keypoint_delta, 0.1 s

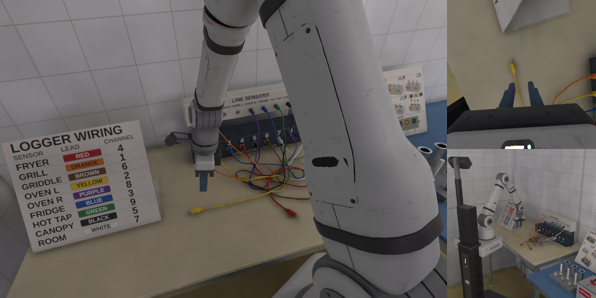R -84 472 490, -13 99 -1, -9 0 100, 27. Base. Camera 568, -3 58 81, 100 5 0

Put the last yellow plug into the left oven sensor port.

R477526480504500495493501494 B500500500
